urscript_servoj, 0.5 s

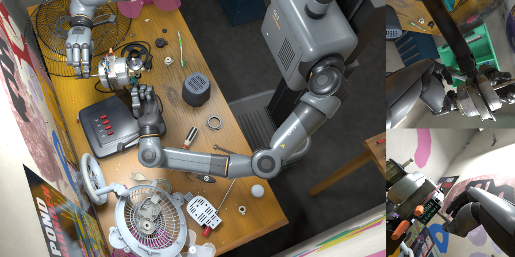R joints 69 34 -21 53 123 -60 -60, 752 -44 403, 24 77 -59, 19 56 81, 20, tips 17 29 124, 25 65 125, 6 65 125, -13 41 67. L joints 52 39 -53 64 -7 75 -84, 622 15 362, 6 -65 76, 40 71 58, 4, tips 17 -31 108, 25 -61 109, 6 -44 75, -13 -40 67. Torso joints 594. Base. Camera 675 587 1384, -16 -35 -93, -94 33 4
servoj([1.2128, 0.5900, -0.3620, 0.9310, 2.1493, -1.0514, -1.0527]) # right
rq_move(203) # right
set_thumb([0.017, 0.029, 0.124]) # right
set_index([0.025, 0.065, 0.125]) # right
set_middle([0.006, 0.065, 0.125]) # right
set_ring([-0.013, 0.041, 0.067]) # right
servoj([0.9100, 0.6809, -0.9201, 1.1206, -0.1284, 1.3130, -1.4658]) # left
rq_move(244) # left
set_thumb([0.017, -0.031, 0.108]) # left
set_index([0.025, -0.061, 0.109]) # left
set_middle([0.006, -0.044, 0.075]) # left
set_ring([-0.013, -0.040, 0.067]) # left
set_torso([0.594])
set_base([0.000, 0.000, 0.0000])

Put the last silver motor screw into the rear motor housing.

servoj([1.2389, 0.5686, -0.3757, 0.8789, 2.1268, -1.0502, -1.0433]) # right
rq_move(204) # right
set_middle([0.006, 0.065, 0.124]) # right
servoj([0.9104, 0.6803, -0.9204, 1.1188, -0.1284, 1.3142, -1.4667]) # left
set_thumb([0.017, -0.032, 0.108]) # left
set_ring([-0.013, -0.040, 0.066]) # left
set_base([0.000, 0.000, 0.0002])
